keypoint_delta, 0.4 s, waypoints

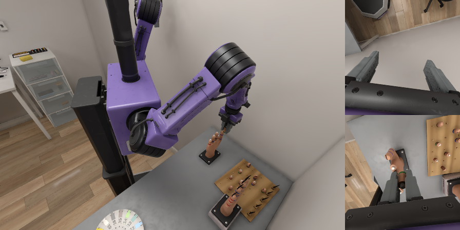R 276 589 561, 0 100 0, 59 0 -81, 17. L -104 219 1081, 0 100 0, -28 0 96, 94. Base. Camera 816, 1 66 75, 100 -1 0

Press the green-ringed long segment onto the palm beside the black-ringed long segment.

R480522520508500485491500514 L501500500 B500500500
